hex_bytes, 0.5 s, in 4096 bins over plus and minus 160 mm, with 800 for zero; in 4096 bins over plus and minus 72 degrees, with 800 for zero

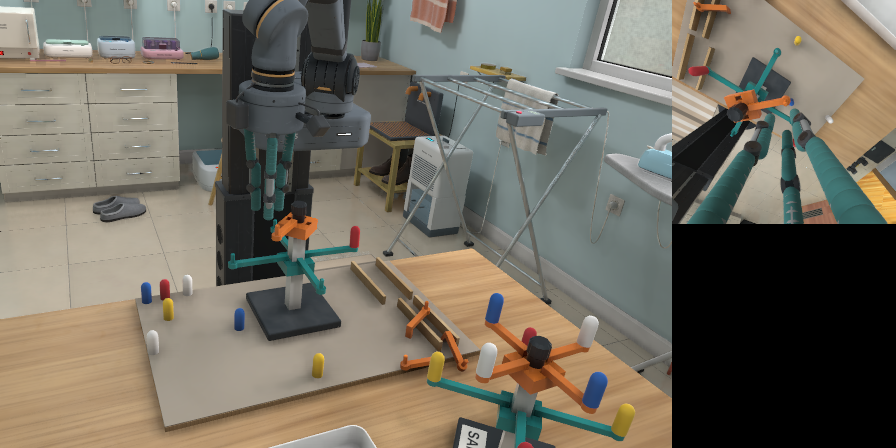R -80 380 857, 0 100 4, 16 4 -99, 29. Base. Camera 1467, 4 43 90, 100 -9 0

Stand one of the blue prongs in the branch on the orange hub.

3FD986BA18E184D7CCC38800800800
